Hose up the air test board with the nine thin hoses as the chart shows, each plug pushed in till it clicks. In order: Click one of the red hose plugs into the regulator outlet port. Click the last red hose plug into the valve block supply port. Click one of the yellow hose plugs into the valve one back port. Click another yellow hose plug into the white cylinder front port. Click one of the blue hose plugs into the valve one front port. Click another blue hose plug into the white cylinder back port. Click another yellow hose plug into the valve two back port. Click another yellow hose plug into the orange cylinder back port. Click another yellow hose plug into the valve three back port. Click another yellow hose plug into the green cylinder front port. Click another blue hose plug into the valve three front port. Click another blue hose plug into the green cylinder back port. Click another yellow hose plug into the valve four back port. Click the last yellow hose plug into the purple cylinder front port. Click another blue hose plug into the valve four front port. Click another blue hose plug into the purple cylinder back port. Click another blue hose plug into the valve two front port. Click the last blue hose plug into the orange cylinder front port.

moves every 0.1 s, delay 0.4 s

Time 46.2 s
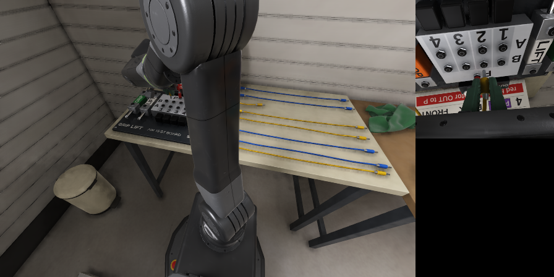C548 R456594404507585552403494522014e496506302 E513548

R502504499500500500500
R501501499
hold
hold
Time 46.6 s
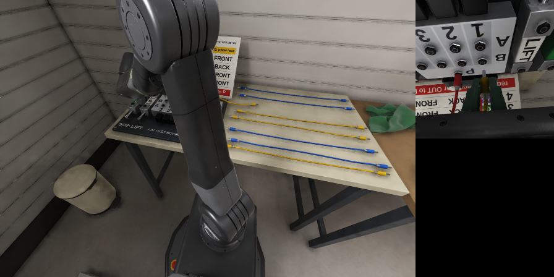C548 R449599410515577562403500524014e487509309 E513548

hold
hold
R502499500
R503499500
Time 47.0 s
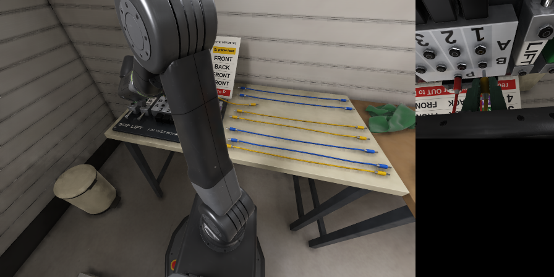C548 R449600410515577562403500524014e487510309 E513548

hold
hold
hold
hold
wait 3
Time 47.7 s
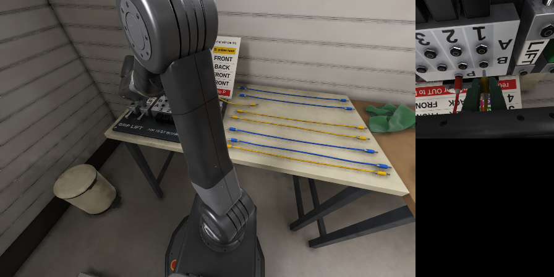C548 R449600410515577562403500524014e487509309 E513548

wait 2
R501501499
R501503500500500499500
R501504500
R501505500
R501505499
R501505499
R500505500
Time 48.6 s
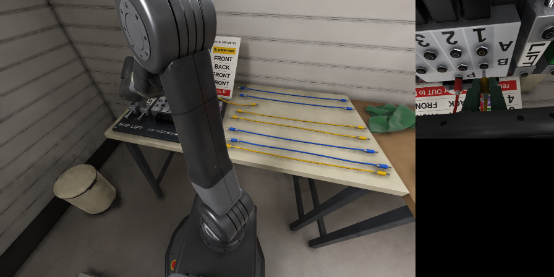C548 R449601410515577562403501524014e486510310 E513548

R501506500
R501507500
R501508500
R501507500
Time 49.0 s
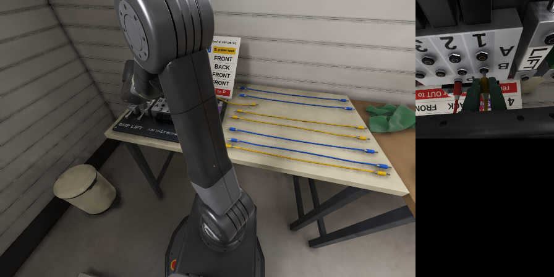C548 R449603410515577562403500524014e486510311 E513548

R501509500
R501510500
R501512500
R501514501
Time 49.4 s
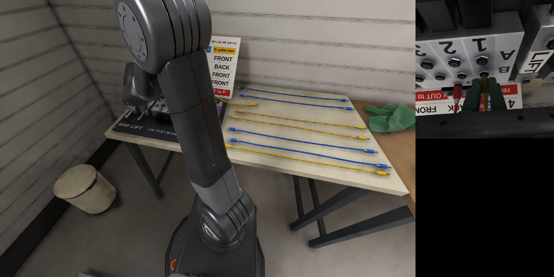C548 R449605411516577562403500524014e485511312 E513548

R501513500
R500500501500500500500
R501501501498500500500
hold
